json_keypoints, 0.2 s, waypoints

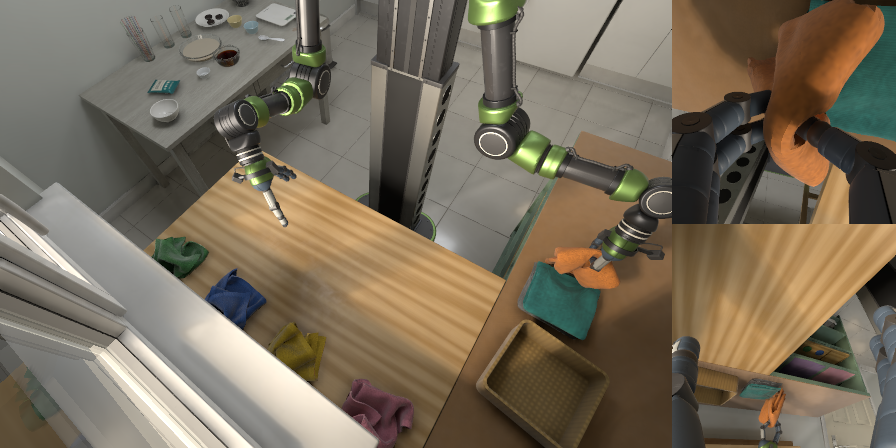R 472 -55 1093, -20 31 -93, -83 -55 0, 126, tips 0 -75 146, 12 74 147, -12 74 147. L 130 685 971, -21 0 -98, 98 0 -21, 7, tips 0 11 142, 12 -14 146, -12 -13 145. Base. Camera 820 407 1833, -40 -35 -85, -57 82 -7
{"right": {"points": [496.8, -92.2, 1204.2, 533.3, -15.2, 1092.5, 411.3, -95.6, 1092.8], "thumb": [0.0, -75.4, 145.9], "index": [11.5, 73.5, 147.2], "middle": [-11.5, 74.3, 146.8]}, "left": {"points": [155.4, 685.4, 1088.2, 143.1, 685.0, 968.1, 117.1, 685.0, 973.7], "thumb": [0.0, 10.5, 142.1], "index": [11.5, -13.7, 146.0], "middle": [-11.5, -12.6, 145.1]}, "base": [0.0, 0.0, 0.000]}

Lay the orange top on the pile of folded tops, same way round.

{"right": {"points": [496.9, -92.0, 1204.5, 533.3, -15.0, 1092.8, 411.3, -95.4, 1093.1], "index": [11.5, 74.4, 147.3], "middle": [-11.5, 74.2, 146.9]}, "left": {"points": [171.2, 684.7, 1080.3, 156.1, 684.4, 960.9, 136.5, 684.4, 965.0], "thumb": [0.0, -3.6, 135.6], "index": [11.5, 1.0, 139.7], "middle": [-11.5, 0.5, 139.6]}}
